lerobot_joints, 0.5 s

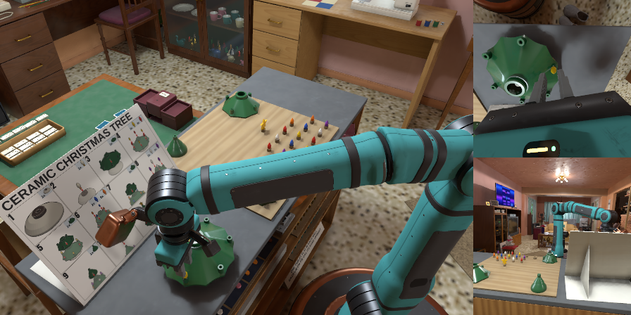R joints -29 -8 108 0 79 24, 512 248 103, 0 0 -100, -8 100 0, 22. Camera 227 590 812, 31 -67 -67, -91 -41 -1
{"j1.pos": -28.9, "j2.pos": -7.7, "j3.pos": 108.4, "j4.pos": -0.2, "j5.pos": 79.1, "j6.pos": 24.2, "grip.pos": 20}

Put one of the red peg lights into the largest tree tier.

{"j1.pos": -17.8, "j2.pos": -12.0, "j3.pos": 108.9, "j4.pos": -0.1, "j5.pos": 83.0, "j6.pos": 13.1, "grip.pos": 20}
